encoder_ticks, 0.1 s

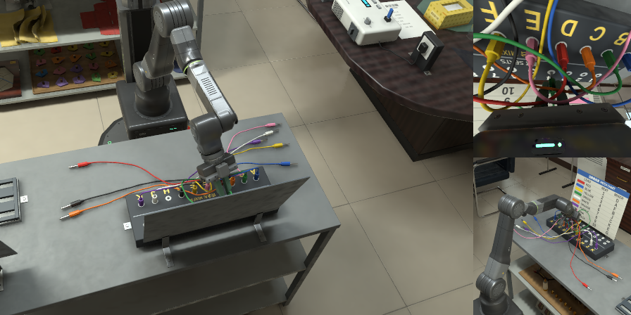R joints -12 33 69 5 40 -7, 728 84 93, 60 18 -78, -28 96 0, 14. Torso joints 227. Base. Camera 1375 -250 1232, -54 29 -79, 33 94 12
1916,2421,2833,2103,2501,1966,14,227,0,0,2048

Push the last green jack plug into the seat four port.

1916,2430,2849,2107,2477,1962,0,227,0,0,2048
